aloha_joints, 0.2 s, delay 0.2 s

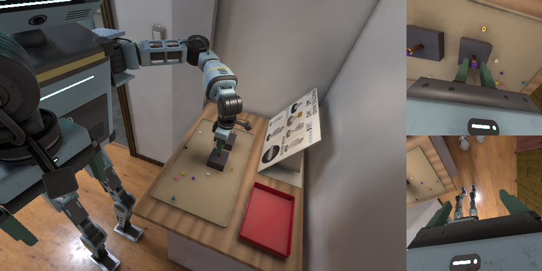R joints 121 42 -74 100 110 -115 64, 416 -221 402, 0 0 -100, 0 -100 0, 110. L joints 109 52 -111 96 93 -73 48, 487 317 103, 0 -1 -100, 10 -100 1, 26. Torso joints 497. Base. Camera 655 -287 710, -29 69 -66, 88 46 9
[1.904, 0.908, -1.936, 1.670, 1.623, -1.281, 0.838, 0.24, 2.110, 0.741, -1.284, 1.748, 1.920, -2.005, 1.120, 1.00, 0.497, 0.000, 0.000, 0.000]

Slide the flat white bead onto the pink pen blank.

[1.930, 0.951, -1.931, 1.741, 1.618, -1.306, 0.866, 0.24, 2.110, 0.741, -1.284, 1.750, 1.921, -2.006, 1.122, 1.00, 0.497, 0.000, 0.000, 0.000]
